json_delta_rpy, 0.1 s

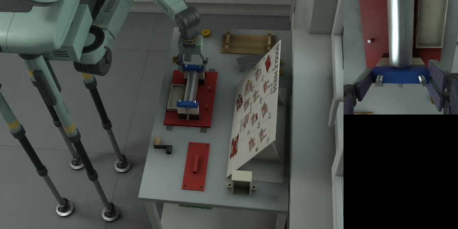R 574 94 112, 0 1 -100, -100 1 0, 77. Base. Camera 840 -1179 1560, -17 57 -80, 98 15 -11

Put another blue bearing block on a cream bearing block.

{"arm": {"position": {"x": 0.5, "y": 0.0, "z": -1.0}, "grip": 0.56}}
